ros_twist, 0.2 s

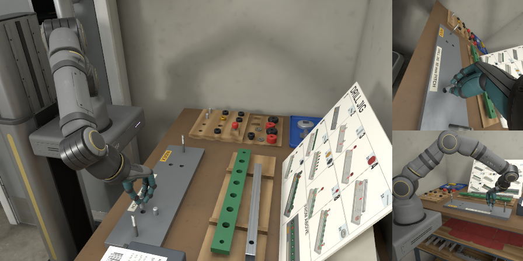R 380 -297 59, 0 0 -100, 53 85 0, 4, tips 12 31 105, 20 49 105, 5 46 105. Base. Camera 666 -793 534, -25 84 -48, 96 26 -4

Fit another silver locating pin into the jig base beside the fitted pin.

twist: {linear: {x: 0.001, y: 0.000, z: -0.002}, angular: {x: 0.02, y: 0.00, z: 0.01}}
gripper: {position: 0.000}
thumb: {thumb_x: 0.000, thumb_y: 0.000, thumb_z: 0.000}
index: {index_x: 0.000, index_y: 0.000, index_z: 0.000}
middle: {middle_x: 0.000, middle_y: 0.000, middle_z: 0.000}
cmd_vel: {linear: {x: 0.000, y: 0.000}, angular: {z: 0.00}}
